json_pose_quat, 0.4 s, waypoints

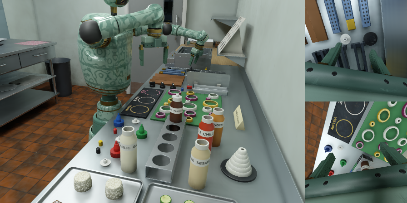R 403 -330 1138, 0 0 -100, 76 65 0, 110. L 531 389 984, -26 11 -96, 41 91 -1, 68. Base. Camera 665 -1352 1387, -23 89 -39, 97 26 2
{"right": {"position": [0.403, -0.330, 1.138], "rotation": [0.001, -0.418, -0.908, 0.002], "gripper": 0.110}, "left": {"position": [0.531, 0.389, 0.984], "rotation": [0.139, -0.206, -0.968, -0.027], "gripper": 0.068}, "base": [0.000, 0.000, 0.000]}

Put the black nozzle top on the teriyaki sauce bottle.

{"left": {"position": [0.527, 0.443, 0.936], "rotation": [0.175, -0.372, -0.909, -0.071]}}
